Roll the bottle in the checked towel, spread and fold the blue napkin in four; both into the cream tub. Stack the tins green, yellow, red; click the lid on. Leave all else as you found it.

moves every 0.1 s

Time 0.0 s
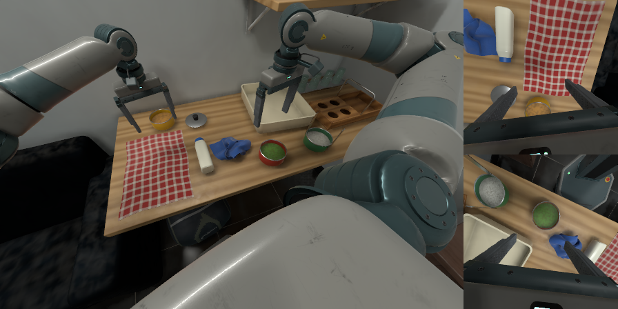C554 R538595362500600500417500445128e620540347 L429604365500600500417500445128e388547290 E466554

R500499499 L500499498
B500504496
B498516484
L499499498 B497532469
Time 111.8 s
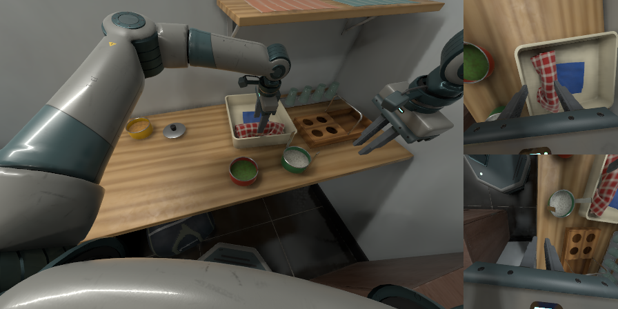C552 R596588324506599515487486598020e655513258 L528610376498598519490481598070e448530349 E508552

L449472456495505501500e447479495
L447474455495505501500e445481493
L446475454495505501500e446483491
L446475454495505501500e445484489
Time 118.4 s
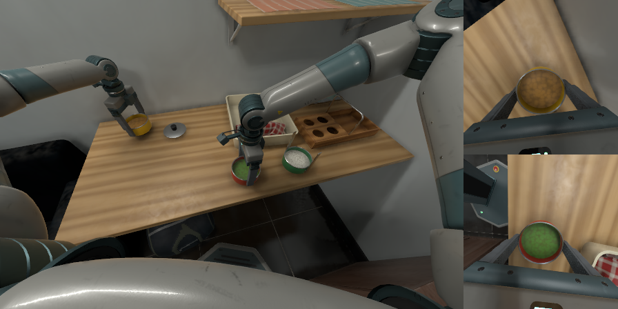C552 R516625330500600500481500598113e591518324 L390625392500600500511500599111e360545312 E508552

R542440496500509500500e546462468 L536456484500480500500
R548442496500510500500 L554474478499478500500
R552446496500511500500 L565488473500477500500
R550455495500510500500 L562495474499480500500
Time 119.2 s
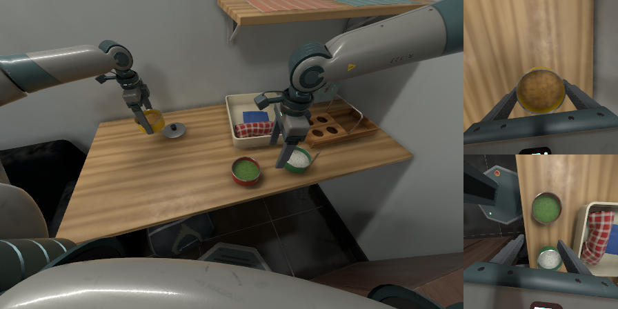C552 R537600328499600500497500600090e615503307 L413614382500600500476500597111e362540314 E508552

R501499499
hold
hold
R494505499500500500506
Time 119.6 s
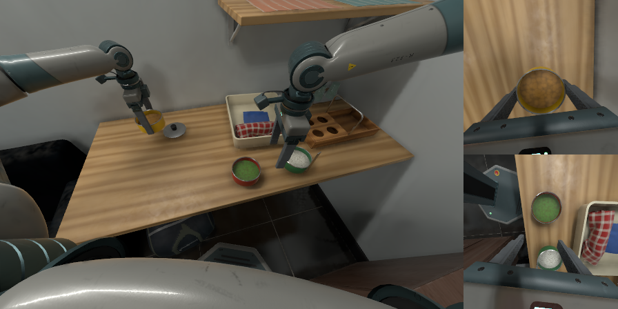C552 R538600328500600500498500600090e615503307 L413614382500600500476500597111e362540314 E508552

R484513500500500500519
R472524500
R462532501500499500513
R456537501
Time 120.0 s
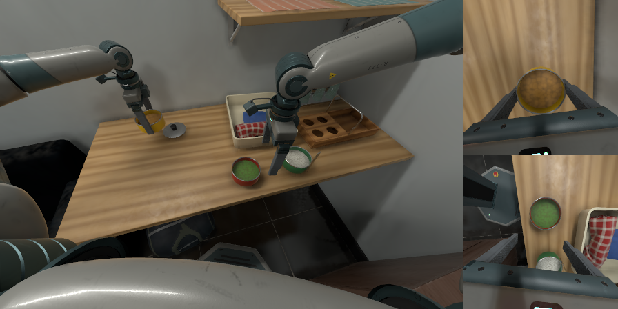C552 R531606329500600500498500600122e608506313 L413614382500600500476500597111e362540314 E508552

R455538501500499500506e451521532
R462535500
R471533499
R482536499
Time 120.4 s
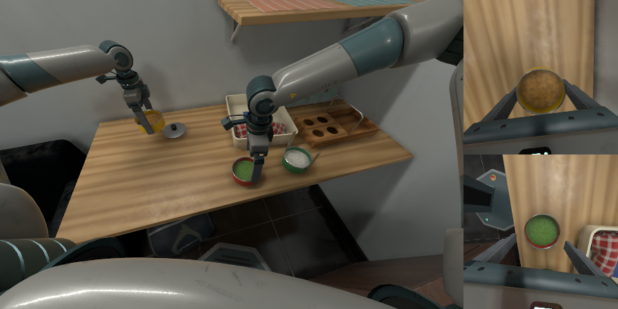C552 R518617329501600499497501600128e594512321 L413614382500600500476500597111e362540314 E508552

R490541499
R496541499
R499536499e493525510 L503498499500499500500
R500523499e496516506 L511496496500496500500
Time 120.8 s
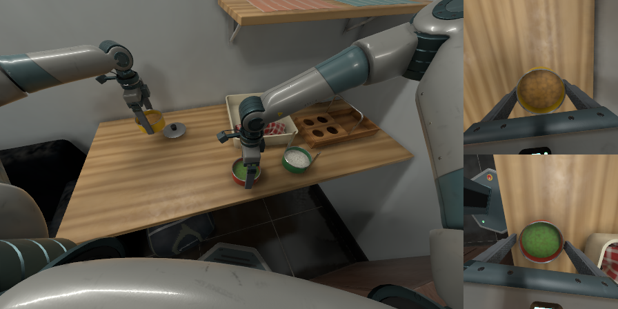C552 R515630329500600499497501600128e589521326 L413614382500600500475500597111e362540314 E508552

R501512499501499501462e498509503 L523494493500492500500
L541491488500487500500
R501499499 L555489485500483500500
R501489498 L565487483500479500500
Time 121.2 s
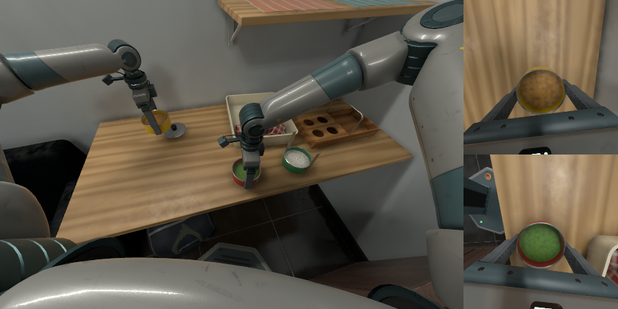C552 R515633330500600500496500600110e589523326 L421613380500600500467500594111e365539317 E508552

R502476499500501500500 L569487482500478500500e530489527
R506457500500502500500 L571487481500477500500e536488530
R511442501500504500500 L571486480500477499500e537488529
R517433501500506500500 L570486480500476499500e542487530
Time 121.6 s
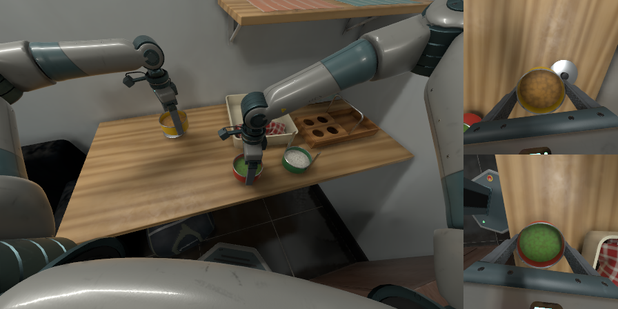C552 R517623330500600500498500600110e592516323 L445609374499600500442500582111e375535326 E508552

R522431502500507500500 L570486481500476499500e543488529
R531435504500508500500 L571487481500477500500e547486529
R540443505500508500500 L571487481500477500500e552487529
R552456507500509500500 L571487481500477500500e554486527
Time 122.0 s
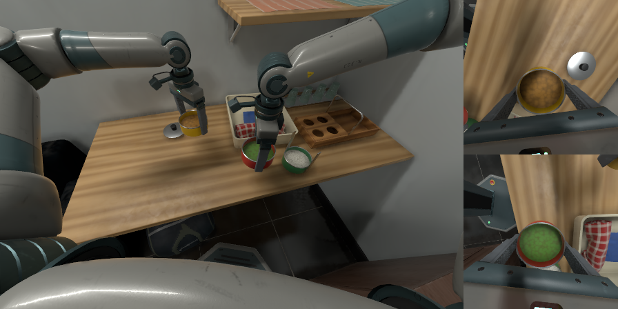C552 R525603331500600500506500600110e603504314 L466606369499600500423500564111e389531335 E508552

R561469509500509500500 L571487481500476499500e557487525
R568482510500508500500 L571487481500476499500e558486522
R570490511500508500500 L570487481500477499500e560487520
R572495511500508499500 L570487481500477500500e562488518
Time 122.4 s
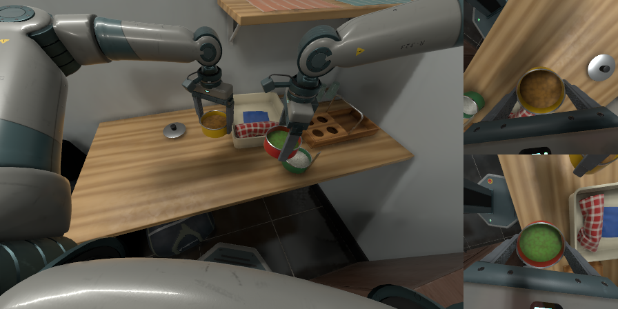C552 R544595334499600500515500599110e620503303 L488602363500600500409500543111e406526342 E508552

R572497511500508499500 L570487481500477500500e564487515
R572497510500508499500 L570487481500477499500e564486511
R571497510500508499500 L570487481500477499500
R571497511501507499500e538515464 L569487481500477499500
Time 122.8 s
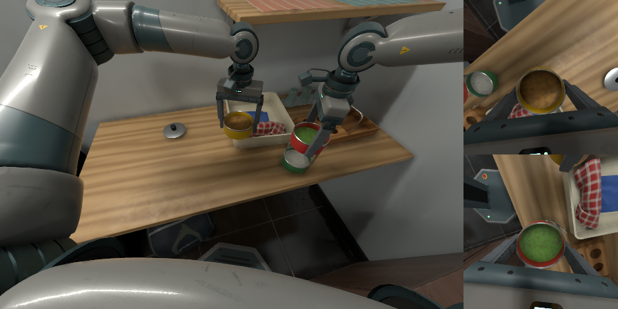C552 R567595338499600500524500597110e635507291 L510599357500600500402500519111e426521346 E508552

R571497511501507499500e534516466 L569487481500476499500
R571497511500507499500e531516467 L568487481500477499500
R571497511500508500500e528516469 L566488482500477499500
R571497511500508500500e524516472 L556489484501481500500
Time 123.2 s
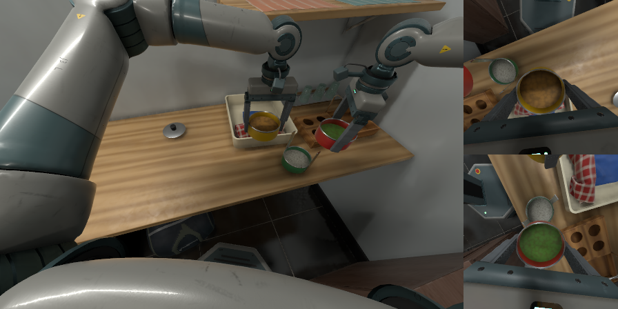C552 R589594342499600500531500595110e645512279 L531595352500600499400500493111e447517346 E508552

R570497511500508499500e521515474 L544491487501485500500
R570497511500508499500e517514478 L527494491501491499500
R570496511500508499500e514513481 L513496495500495499500
R569496512501507499500e512512484
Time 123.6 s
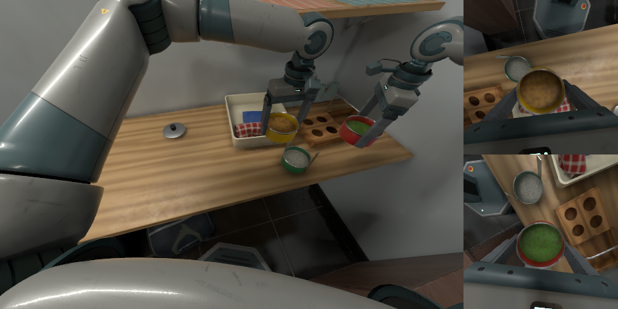C552 R611594346499600500539501592110e651517271 L543593349500600500402500480111e458516344 E508552

R567496511501507499500e510511487
R558497509501506499500e507509492
R546497507500505499500e504506495
R528497504
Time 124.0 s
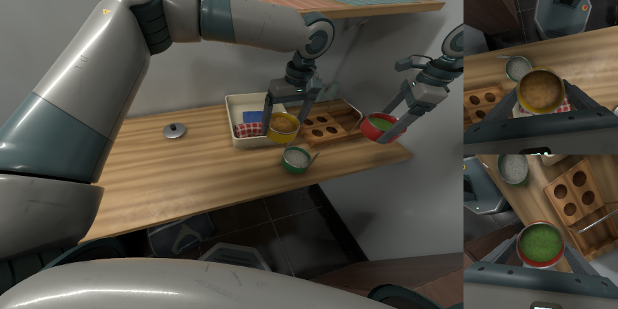C552 R631594349499600500546500589110e655520267 L543593349500600499402500479111e458516344 E508552

hold
hold
hold
hold
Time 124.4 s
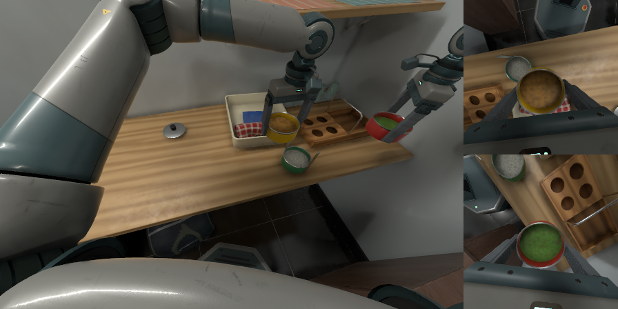C552 R635594350500600500547500588110e655520267 L543593349500600499402500479111e458516344 E508552

R499498499
hold
hold
R498497499
R496497499
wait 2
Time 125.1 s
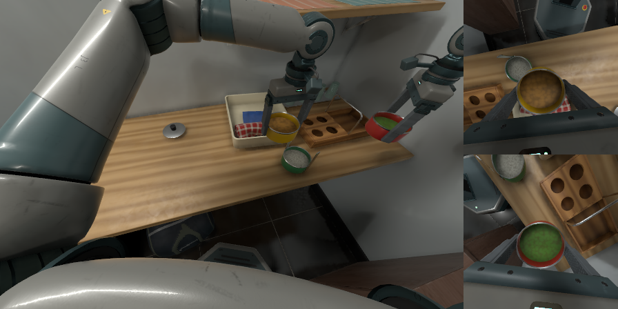C552 R634594350500600500547500588110e655520267 L543593349500600499402500479111e458516344 E508552

hold
hold
L510499496
L524499493
L544500489
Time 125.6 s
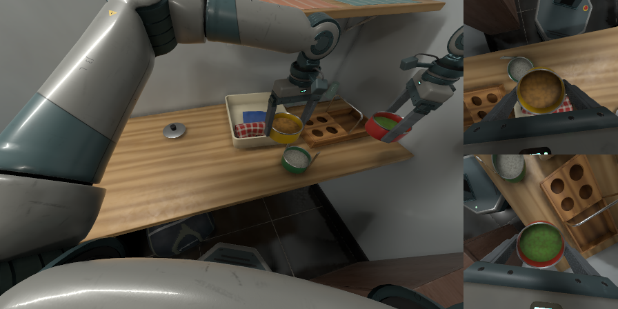C552 R634594350500600500547500588110e655520267 L547593348500600499402500479111e461516344 E508552

L556501486
L556501485
L547502487e548506485
L530508491501500499500
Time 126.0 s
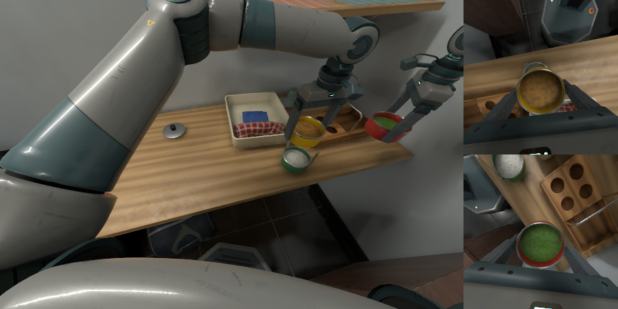C552 R634594350500600500547500588110e654520267 L562594344499600499402499479111e477519340 E508552

L514517495
L504528498
L500537499
L499544499
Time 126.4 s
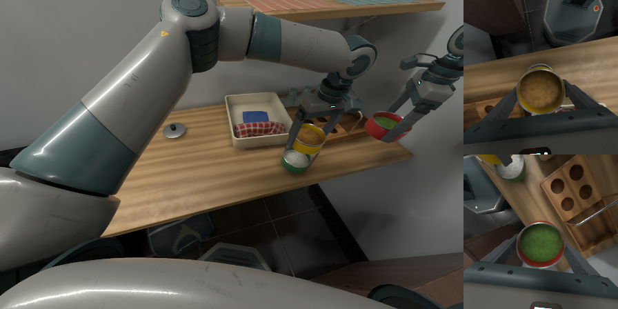C552 R634594350500600500547500588110e654520267 L566604343500600500402500479111e482522339 E508552

L499548498
L499544499
L499536499e506522502
L498528499
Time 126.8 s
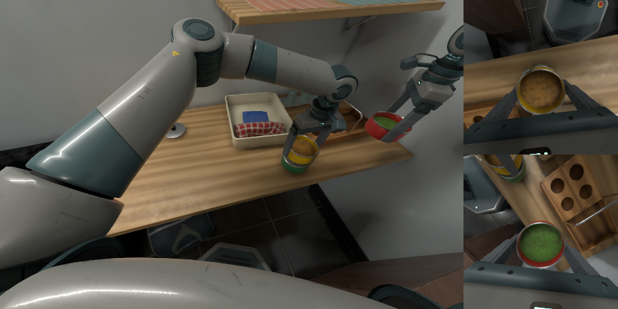C552 R634594350500600500547500588110e654520267 L566618343500600500402500479111e482531341 E508552

L498520499
L498513498
L499506499500500500517
hold
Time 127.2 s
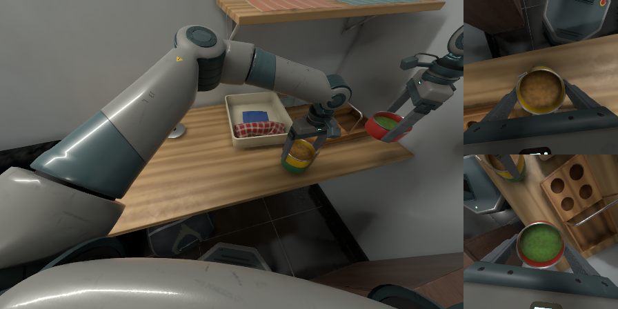C552 R634593350500600500547500588110e654520267 L566622343500600500402500479111e483534341 E508552

hold
hold
L499497499
L499487499
R497497499 L499473499
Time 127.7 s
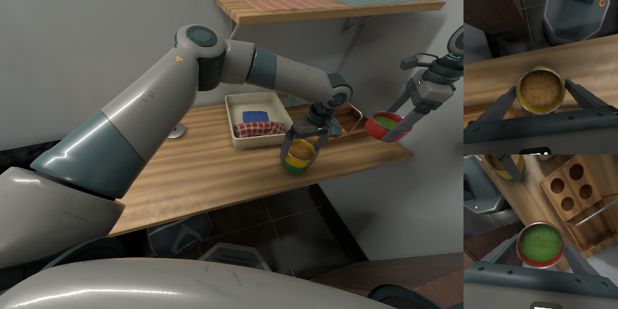C552 R634594350500600500547500588110e654520267 L566621343500600499402500479128e483534341 E508552

R488497497 L499453499
R476497495 L498438499e497466494
R459497493 L496429499e495460492
R446498491 L490428501
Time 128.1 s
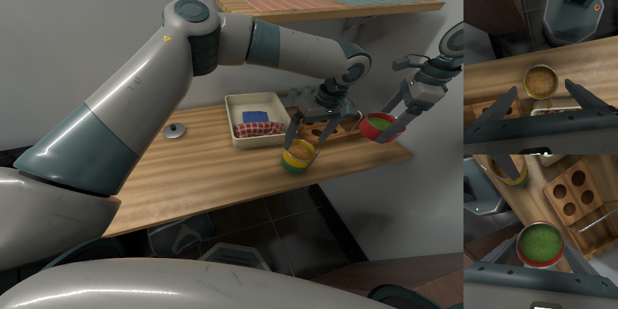C552 R628594349500600500547500588110e654519268 L566606343500600500402500479128e481524340 E508552

R436498489 L473442505
R432498488e487488518 L454461510
R430498488e484486521 L437483514
R432497488e482484522 L429498516500500500494
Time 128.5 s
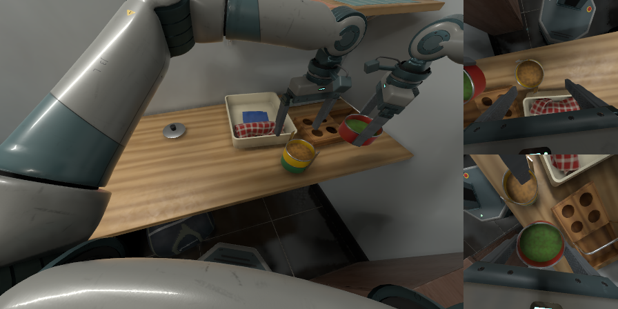C552 R606594346500600500547500588110e650516273 L553591347500600500402500479125e470515341 E508552

R442498489 L426506516
R455498491 L426510516500500500495
R472498494 L426511516e432506508
L425511516500500501495e432506504
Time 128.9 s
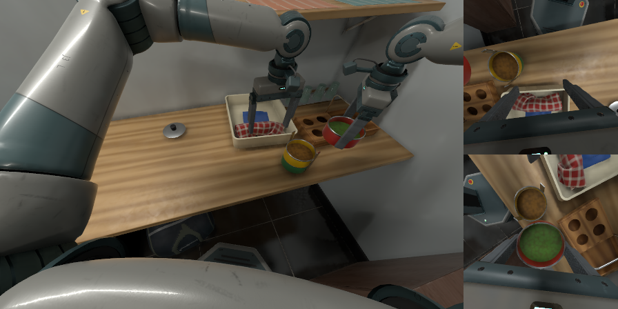C552 R593593343500600500547500588110e646512278 L530594353501600500402501479112e448516345 E508552

L425511516e432508501
L425511516499500501494e432510498
L424511517e433512495
L424511517499500501495e434511491
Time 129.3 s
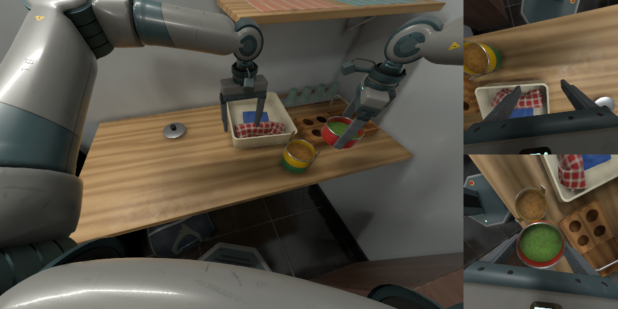C552 R592593343499600500547500588110e646512279 L510597357500600500402500479106e426518345 E508552

L425511517e435512488
L425512517500500501494e436514485
L427513520e441516484
L428515524500500500495e446517483
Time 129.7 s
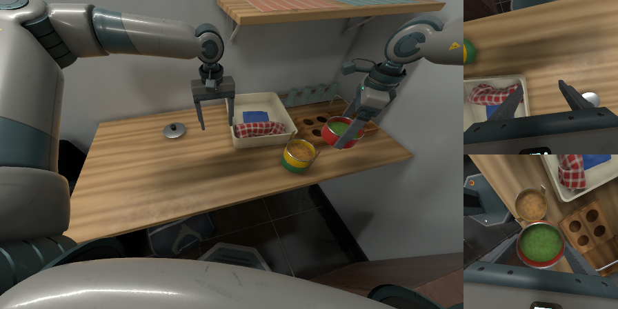C552 R592593343500600500547500588110e646512278 L487601363500600500402500479095e405522341 E508552

L431517528
L432518532500500500494
L434519533
L434519535501500501495
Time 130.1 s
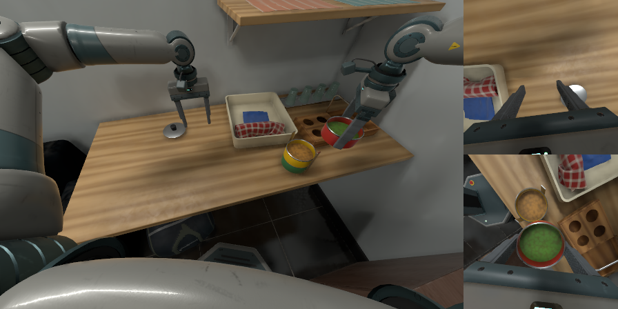C552 R592593343500600500547500588110e646512278 L463607375501600499402501479079e390528335 E508552

L434520534e470517485
L434519535501500501494e475516487
L434520534e478516488
L437519534500500501487e483514490
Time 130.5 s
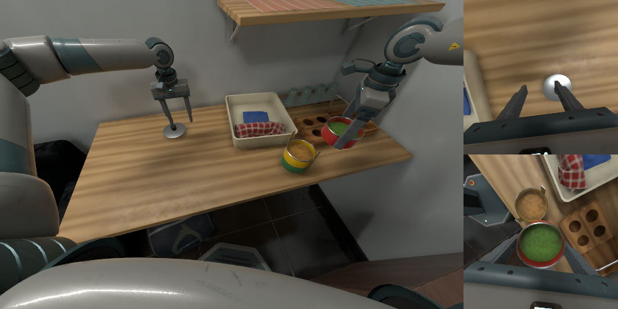C552 R592593343500600500547500588110e646512279 L446613385500600499402500480073e381534330 E508552

L445516529
L456512523
L473507514
hold
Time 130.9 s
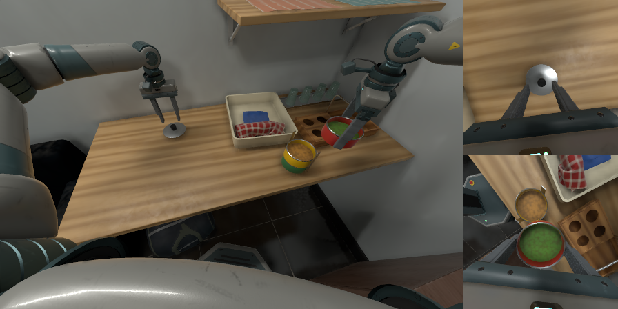C552 R592593343500600500547500588110e646512278 L431618393500600499402500480060e377537328 E508552

L495500502
hold
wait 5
R501499498
hold
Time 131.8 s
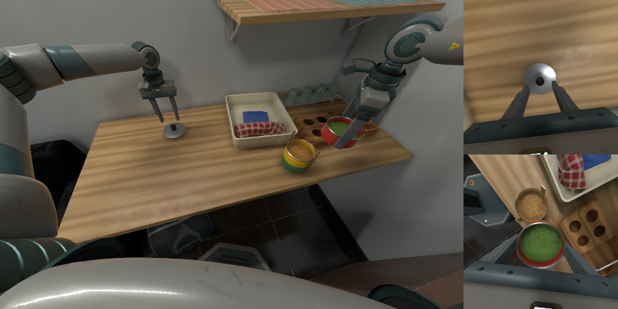C552 R592593343500600500547500588110e646512278 L429618394499600499402499479060e377537328 E508552

hold
hold
hold
R492499499 L501507498
R482499500 L502515497
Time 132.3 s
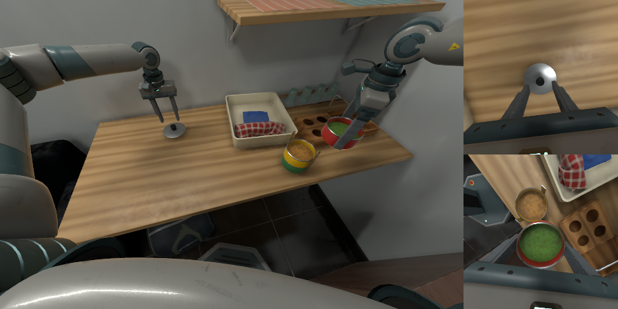C552 R591594343500600500547500588110e646512279 L429619394499600499402499479060e377537328 E508552

R468499500 L502527497
R456499500 L501534498
R449500500e472488530 L500534498
R447500500e470487531 L499529499
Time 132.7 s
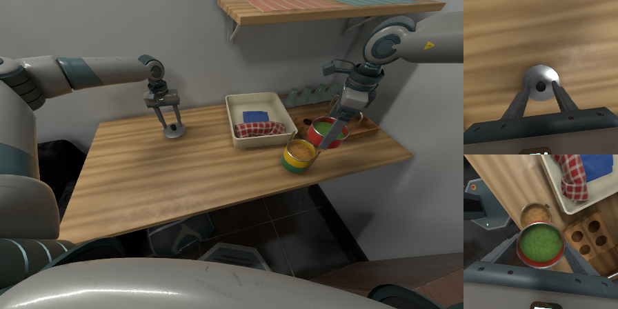C552 R579594343500600500547500588110e641510285 L430629393499600499402499480060e377542329 E508552

R455500499 L500518499
R465501499 L500509498501500500460
R479507498 L500502498501500500460
R490516499 L500500498500500500460
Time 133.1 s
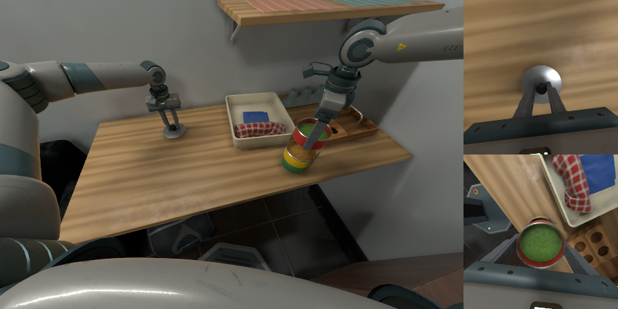C552 R568595344500600500547500588110e634507293 L430632393500600500402500480031e377544329 E508552

R496525499 L501491498500500500477
R499532500 L505480498500499500500
R500532499 L520471491500498500500e506485503
R500528498 L537467482500497500500e512481507
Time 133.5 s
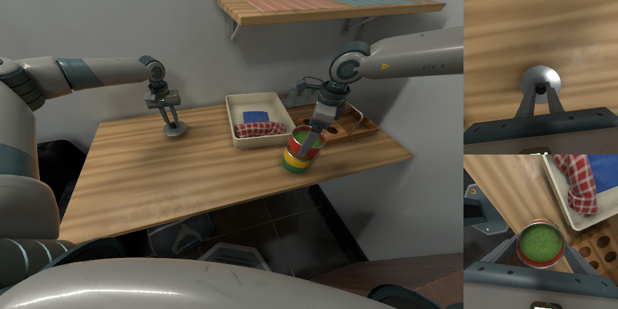C552 R567604343500600499547500588110e633512295 L431628392500600500402500479026e377542329 E508552

R501522498 L552470474500496500500e518482511
R501518498501500500500e498508506 L560474471500495500500e524483514
R501512499e498505504 L563478470500494500500e528485517
R500506499501500500518 L564480469500494500500e532485518
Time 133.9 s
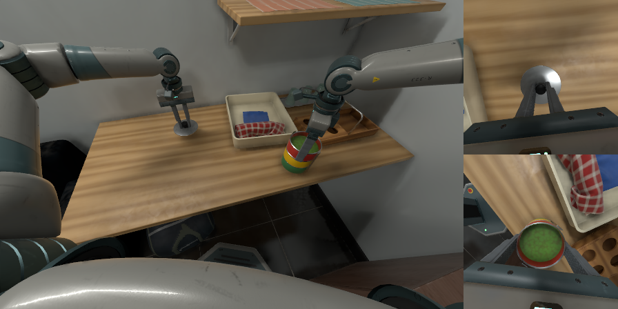C552 R567611343500600500547500588110e633514297 L448620385500600500404500474026e383536332 E508552

L564480469500494500500e535486519
R500498499 L565479468500495500500e538486519
R500488499 L565480468499495500500e541486519
R501474499 L565480468499495499500e544484518
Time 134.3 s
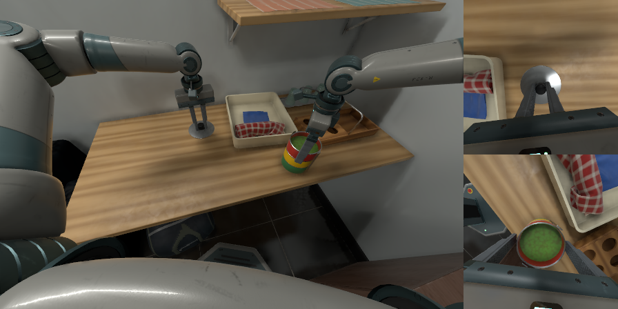C552 R567610343500600500547500588128e633514297 L471613374499600500406499467026e394531338 E508552

R501455499 L565480469499494499500
R505442499 L564480469500494499500
R520442499 L564480469500494500500
R538451500e517487471 L564480468500495500500
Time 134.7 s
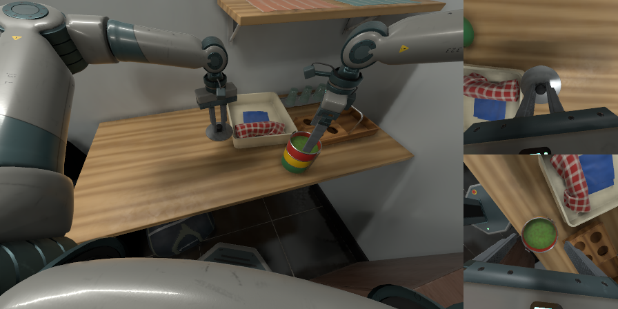C552 R570594344500600501547499588128e634508292 L491607365499600500408499461026e408525343 E508552

R556468501e526498466 L565480468500495500500
R567483502 L565480469500495499500
R572493502 L564480469500494499500
R574497502 L564480469500494499500e560484503
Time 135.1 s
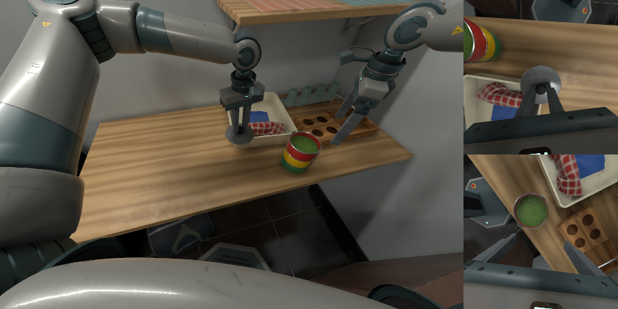C552 R590588345499600501547500588128e643509280 L511601355499600500410499456026e426521346 E508552

R575498502 L564480469500494499500e562483500
R575498501 L563480469500495500500
R575498501e519515474 L563480469500495499500
R574498502 L561481470500495499500
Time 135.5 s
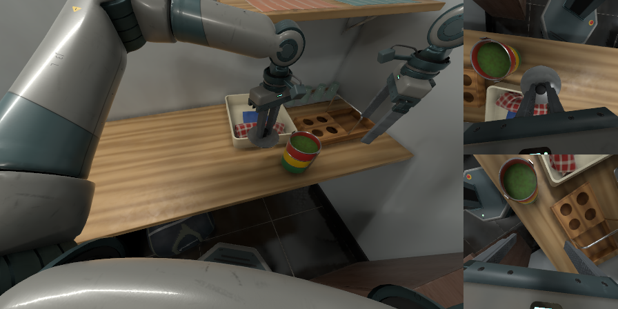C552 R614588345499600500547500589128e652515270 L531595346499600500413499450026e445515345 E508552

R574498502 L552484474500495499500
R571498502 L540487479
R561499501 L524491487
R548498501e504505494 L512495493
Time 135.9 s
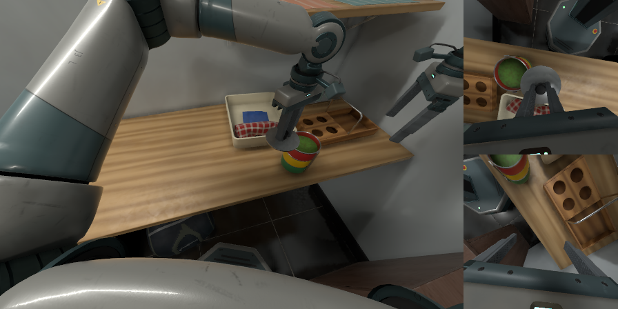C552 R636588346499600500547500588128e656519263 L544592340500600500415499447026e459513343 E508552

R530498500e501501499
Re500500501
hold
hold
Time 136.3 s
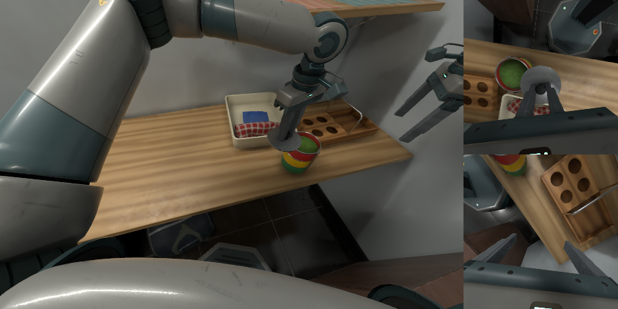C552 R642587346499600500547500588128e657520262 L545592339500600500415500447026e460513343 E508552

hold
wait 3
R498498499 L498499499
R497498500
hold
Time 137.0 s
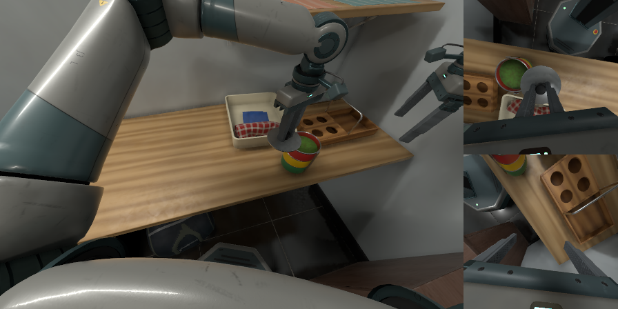C552 R641587346500600501547500588128e657520262 L544592339500600500415500447026e460513343 E508552

hold
hold
hold
L510500501
L522501504
